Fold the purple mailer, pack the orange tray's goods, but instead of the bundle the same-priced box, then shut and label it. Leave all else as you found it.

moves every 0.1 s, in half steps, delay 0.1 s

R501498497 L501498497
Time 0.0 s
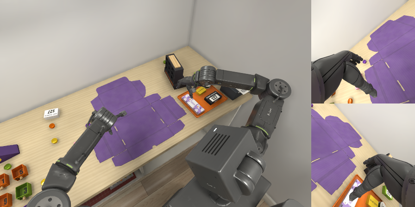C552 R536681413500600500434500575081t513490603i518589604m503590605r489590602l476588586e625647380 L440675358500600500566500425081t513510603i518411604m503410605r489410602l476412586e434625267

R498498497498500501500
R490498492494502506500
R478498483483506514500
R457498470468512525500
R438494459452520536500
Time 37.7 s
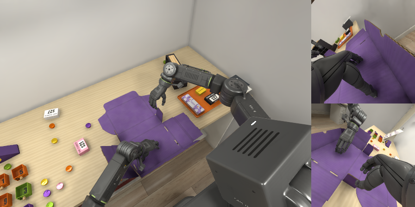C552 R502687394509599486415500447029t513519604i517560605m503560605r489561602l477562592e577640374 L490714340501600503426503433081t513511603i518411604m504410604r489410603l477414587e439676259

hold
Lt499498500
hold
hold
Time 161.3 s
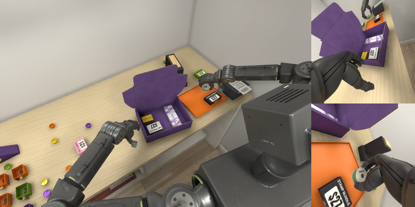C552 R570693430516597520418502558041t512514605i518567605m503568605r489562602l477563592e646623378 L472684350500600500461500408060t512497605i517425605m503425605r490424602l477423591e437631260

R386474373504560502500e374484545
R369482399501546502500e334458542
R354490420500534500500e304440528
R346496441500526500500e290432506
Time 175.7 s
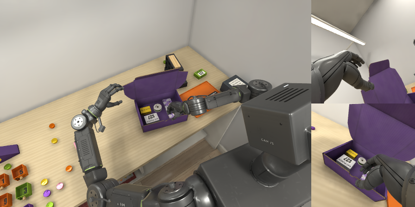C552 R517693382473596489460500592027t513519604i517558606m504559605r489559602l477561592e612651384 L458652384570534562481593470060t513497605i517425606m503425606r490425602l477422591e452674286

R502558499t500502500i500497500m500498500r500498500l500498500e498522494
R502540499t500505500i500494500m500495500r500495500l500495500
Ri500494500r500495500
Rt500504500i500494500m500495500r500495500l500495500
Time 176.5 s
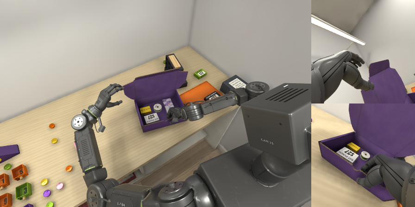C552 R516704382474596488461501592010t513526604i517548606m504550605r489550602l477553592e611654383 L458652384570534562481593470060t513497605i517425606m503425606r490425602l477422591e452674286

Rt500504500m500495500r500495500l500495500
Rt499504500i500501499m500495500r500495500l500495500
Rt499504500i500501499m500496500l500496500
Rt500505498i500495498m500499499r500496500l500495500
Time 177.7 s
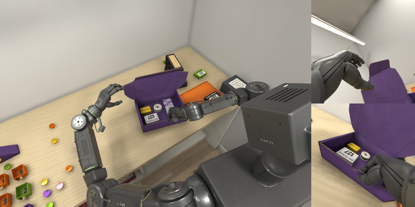C552 R516704382473596488461501592000t514533604i518543606m504542604r488540603l477540592e611654383 L458652384570534562481593470060t513497605i517425606m503425606r490425602l477422591e452674286

R518498477500492500500
R523498469500490500500
R527498464500488500500
R527498461500488500500
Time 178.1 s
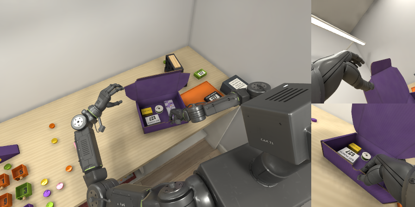C552 R518704379474596487457500590000t514533604i518543606m506542604r489539602l477540592e614655383 L458652384570534562481593470060t513497605i517425606m503425606r490425602l477422591e452674286

R526498462500488500500
R521498470500490500500i497474485e514494500
R515498476
hold
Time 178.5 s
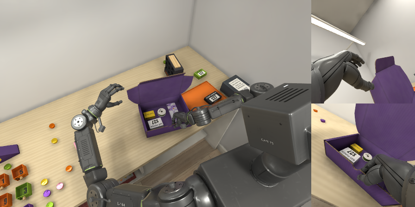C552 R522704374474596486452500588000t515533604i518543606m506542604r489538602l477540592e617655383 L458652384570534562481593470060t513497605i517425606m503425606r490425602l477422591e452674286

R507500493499498498500
hold
Rt503537474i497473484m498491495
hold
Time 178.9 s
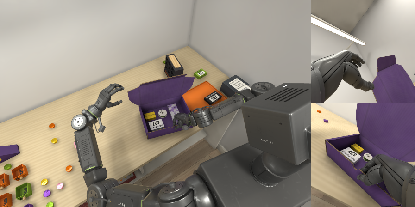C552 R523704372475596485450500587000t515533604i518543606m506542604r489538602l477540592e618654383 L458652384570534562481593470060t513497605i517425606m503425606r490425602l477422591e452674286

hold
hold
hold
R503498498 L504496500
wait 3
L518498505500502500500t500499500l500501500
L530498514500504500500t500496500i500501500m500501500e518514524
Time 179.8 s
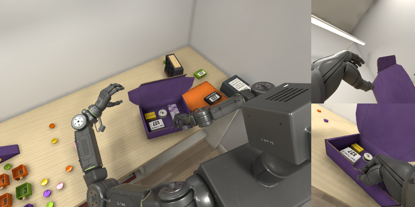C552 R523704372475596485450500587000t515533604i518543606m507542604r490538602l477540592e618654383 L458652384570535562481593470060t513497605i517425606m503425606r490425602l477422591e452674286

L550498527501506502500t500499500i500500499m500500499
L566496536501508502500t500495500i500502500m500502500
L577498543503510501500t500502500i500499500m500499500
L581498546503512501500m500499500
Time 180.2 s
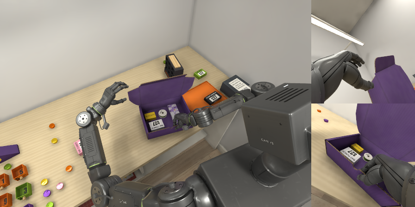C552 R523704372475596485450500587000t515533604i518543606m507542604r490537602l477540592e618654383 L464652387572535560480593470056t513494605i518426605m503426605r490425602l478426592e455676290

L581498546503512501500i500499500m500499500
L581498546501512502500t500498500i500502500m500503500r500502500l499501500
L575498540507510503500i500504500m500505500r500504500l499501500
L565500532514508508500t500497500i500504500m500504500r500504500
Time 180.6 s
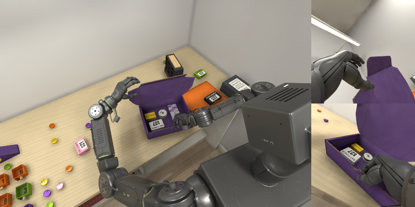C552 R523704372475596485450500587000t515533604i518543606m507542604r490537602l477540592e618654383 L477652395576534556478594473058t513496605i517426605m503425605r490425602l478427592e459678298

L545502519535502513500t500497500i500502500m500501500e530508536
Rt502537474m498490494r502493496 L528506506551498520500t501483498i500508499m500504499e530510528
L514508496566496525500t500501500i500501500m500501500e531512526
Ri497472483m499492496 L508512490571496526500t500491499i500506500m500504500r500502500l499499499e531512526
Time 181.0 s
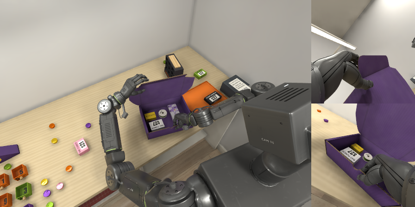C552 R523704372475596485450500587000t515533604i518543606m505541604r489537602l477540592e618654383 L485653399575531558472595487047t513489605i517431605m503430605r490429602l477430593e464679304

Rm501498500 L507516488575494528500t499506500i500498500m500500501l499498499
L507520488575494528500t498501500m500502500r500502500l499497499
Rm500495497 L508524490574494531500t498496500i500502500r500507500l500501498e505492516
L508528490573494532500t498488498i500508499m500503499r500507500l500505498e468466502
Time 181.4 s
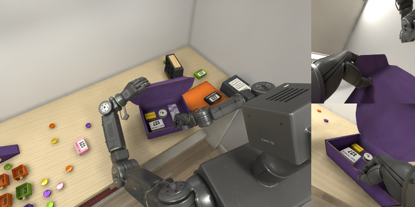C552 R523704372475596485450500587000t514533604i518543606m503542605r489537602l477540592e618654383 L486654398570516570458588522041t516485604i517431605m503432605r490430602l477431593e469681307

L507530493568492535500t499475493i500517498m500507499e440446491
Rm501497498 L502532496560490538500t502464484i500523495m500511498e433436488
L501530497546488535500t503473486e451452491
L498526501533488529500t498522506i501501501m500499501r500501500e475474494
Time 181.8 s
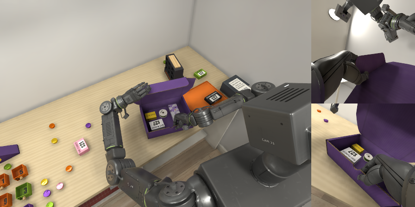C552 R523704372475596485450500587000t514533603i518543606m503541604r489537602l477540592e618654383 L487657397566500575443565550010t515461598i516438605m503439604r490437602l477436591e463675306

Rt502537475m500495498 Lt495534511i503500501m500496502e492492498
L498510501506496510500t495535509
L502500499494500499500t499518502i503497500m500493500r500495500l500495500
L502492499481504489500t499508500i503503500m500498500r500499500l499499500e510510505
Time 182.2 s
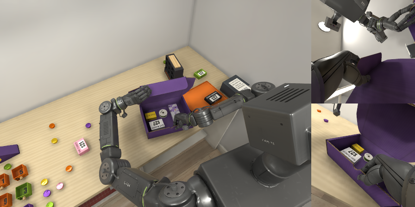C552 R523704372475596485450500587000t514533604i518543606m503541604r489537602l477540592e618654383 L486660397562497578434551555031t513480604i516435606m503439605r490438602l477436591e459672305

Ri497471482m501497498 L499482498464508473500t499511500i503498500m500494500r500494500l500496500
Rt500530483i498477488m501498499r502495497 L500474500448510462500t499514499i502495500m500493500r500493500l500493500e516520499
Rt499511496i499492497m500499500r501498499 L498470501431508459500t499514499i501494499r500493500e511520491
Rt500499500i500501500m499500500r500501500l500501500 L498470504421506458500t499510499i501498499m500498500r500498500l500498500e509522485
